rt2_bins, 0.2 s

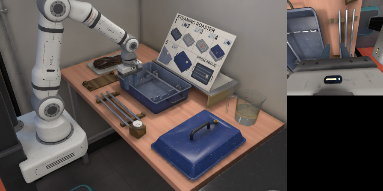R 459 -28 1015, 0 0 -100, -100 0 0, 34. Base. Camera -194 -1014 1781, 49 66 -57, 80 -60 -2

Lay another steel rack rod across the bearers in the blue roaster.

0 112 125 128 128 128 128 175 128 128 128
